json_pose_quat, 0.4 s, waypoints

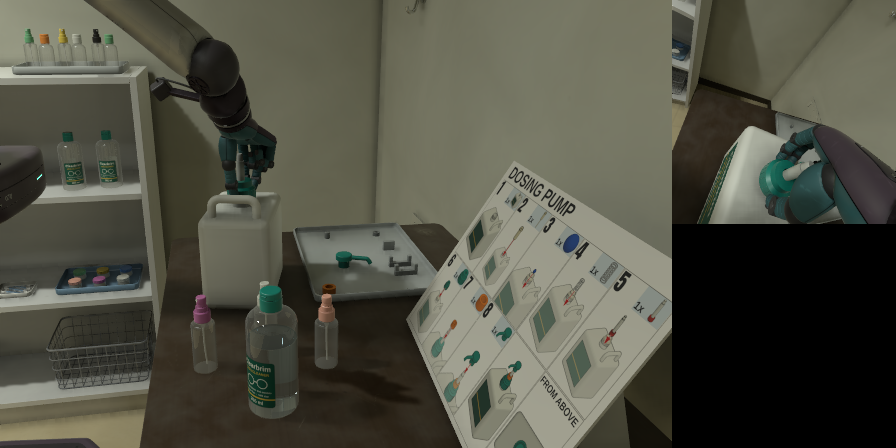R 515 13 189, -1 1 -100, 36 93 0, 40, tips 15 18 124, 24 73 125, 6 73 125, -10 40 58, -21 40 53. Base. Camera 597 -959 475, 7 94 -34, 100 -8 1
{"arm": {"position": [0.515, 0.013, 0.189], "rotation": [0.006, -0.184, -0.983, -0.003], "gripper": 0.040, "thumb": [0.015, 0.018, 0.124], "index": [0.024, 0.073, 0.125], "middle": [0.006, 0.073, 0.125], "ring": [-0.010, 0.040, 0.058], "little": [-0.021, 0.040, 0.053]}, "base": [0.000, 0.000, 0.000]}

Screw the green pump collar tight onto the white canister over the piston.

{"arm": {"position": [0.516, 0.011, 0.190], "rotation": [0.002, -0.444, -0.896, -0.001], "gripper": 0.025, "thumb": [0.017, 0.044, 0.118], "index": [0.022, 0.061, 0.123], "middle": [0.006, 0.062, 0.122], "ring": [-0.010, 0.041, 0.057], "little": [-0.021, 0.041, 0.052]}}
